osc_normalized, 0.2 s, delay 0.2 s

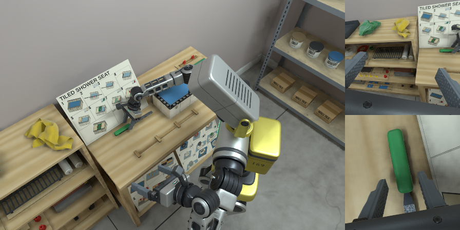R 588 -110 31, 24 35 -91, 82 -58 0, 48. L 297 304 430, 89 -28 -37, -42 -81 -41, 110. Base. Camera 143 596 1196, 15 -57 -80, -96 -26 0

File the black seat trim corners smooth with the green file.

[0.001, 0.000, -0.006, 0.000, 0.000, 0.000, 0.13, 0.000, 0.000, 0.000, 0.000, 0.000, 0.000, -1.00, 0.000, 0.000, 0.000]
